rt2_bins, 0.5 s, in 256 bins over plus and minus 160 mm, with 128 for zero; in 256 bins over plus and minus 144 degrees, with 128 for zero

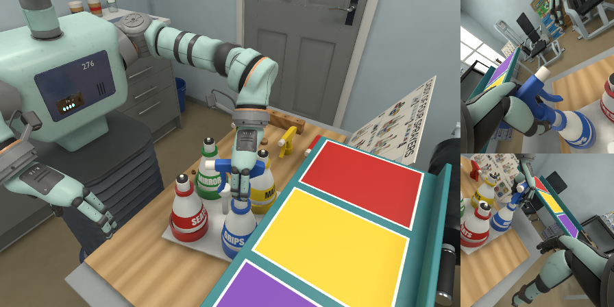R 455 -232 254, 0 0 -100, 96 27 0, 81, tips 13 -10 103, 20 89 104, 5 89 105. L 601 -9 219, 0 0 -100, -50 87 0, 29, tips 12 -18 104, 20 -59 105, 5 -60 105. Base. Camera 792 -306 607, -44 61 -66, 82 57 -2

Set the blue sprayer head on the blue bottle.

0 128 128 128 128 128 128 0 128 128 128 128 128 128 128 128 128 128 128 126 128 128 128 211 128 128 128 128 128 128 128 128 128 128 128 128
